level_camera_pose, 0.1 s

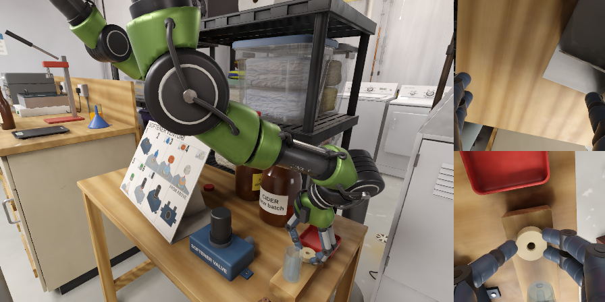R 197 402 449, 0 100 0, 67 0 -74, 27, tips 0 -22 144, 12 22 146, -12 22 146. L -222 269 976, 0 100 0, -54 0 -84, 126, tips 0 75 145, 12 -74 147, -12 -74 147. Base. Camera 453, 0 32 95, 100 -1 0
R549600362500600500567500426027t500500500i500500500m500500500 L444567494500600500446500416126t500500500i500500500m500500500 B500500500

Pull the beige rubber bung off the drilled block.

R549593363500600500567500426012t500516494i500485495m500484495
